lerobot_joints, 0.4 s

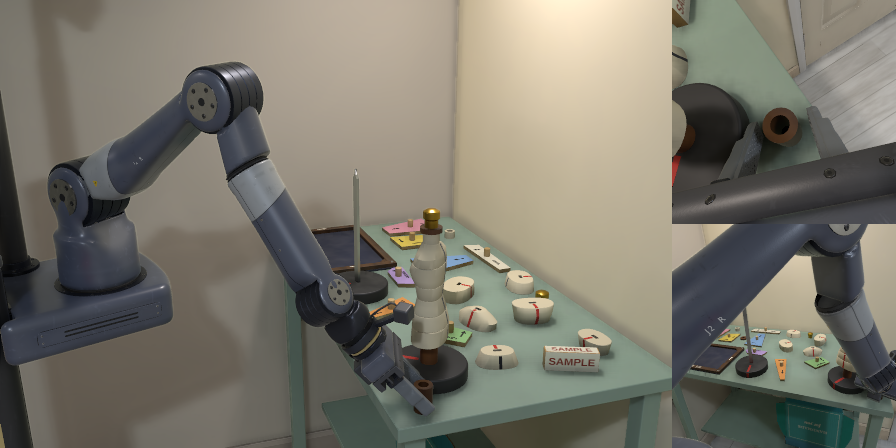R joints 64 65 80 101 19 56, 391 -527 24, 54 -40 -74, -59 -81 0, 50. Torso joints 487. Base. Camera -267 -1285 638, 52 79 -31, 83 -56 -2
{"j1.pos": 64.4, "j2.pos": 65.1, "j3.pos": 79.9, "j4.pos": 101.2, "j5.pos": 18.9, "j6.pos": 56.4, "grip.pos": 45, "t1.pos": 487.1, "forward.pos": 0.0, "left.pos": 0.0, "turn_left.pos": 0.0}

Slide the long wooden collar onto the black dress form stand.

{"j1.pos": 64.4, "j2.pos": 65.2, "j3.pos": 79.9, "j4.pos": 100.8, "j5.pos": 18.9, "j6.pos": 56.8, "grip.pos": 7, "t1.pos": 487.0, "forward.pos": 0.0, "left.pos": 0.0, "turn_left.pos": 0.0}
